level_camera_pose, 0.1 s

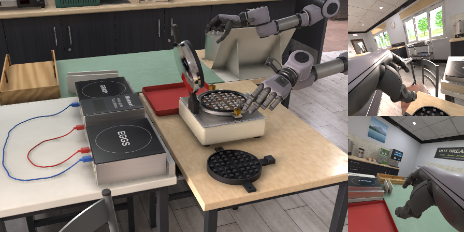R 169 472 1727, -63 76 -16, -75 -55 37, 35, tips 15 11 125, 23 77 126, 5 44 74, -11 40 66, -27 38 60. L 226 514 1061, -59 79 -17, 35 45 82, 35, tips 15 -11 125, 23 -77 126, 5 -44 75, -11 -40 66, -27 -38 60. Base. Camera 747, 0 45 89, 100 0 0
R542618682437576484425445537035t500500500i500500500m500500500r500500500l500500500 L556629515441579483535545582035t500500500i500500500m500500500r500500500l500500500 B500500500

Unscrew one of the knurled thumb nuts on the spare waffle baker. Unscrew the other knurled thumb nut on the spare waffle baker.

R542621672442575469419443512026t500508500i500496500 L557629523435576496555551566026t500492500i500504500m500501500
